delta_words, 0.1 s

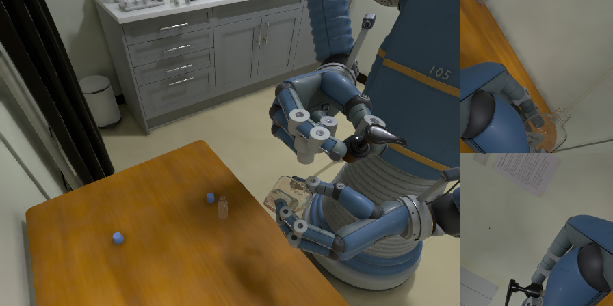R 155 231 261, 20 -9 -98, -98 -2 -20, 13, tips 28 47 198, 29 100 200, 11 72 101, -18 69 90. L 139 476 360, -79 2 62, 59 -29 76, 39, tips 26 -40 198, 37 -106 199, 7 -105 199, -22 -103 194. Camera 679, 0 69 72, 100 0 0

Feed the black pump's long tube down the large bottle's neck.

R left 4 down 38 away 18 tipaway 0 close 13t501507499i500494499m500500500r500500500 L up 1 tipaway 0 close 15t501478495i499514496m501507498r501504499
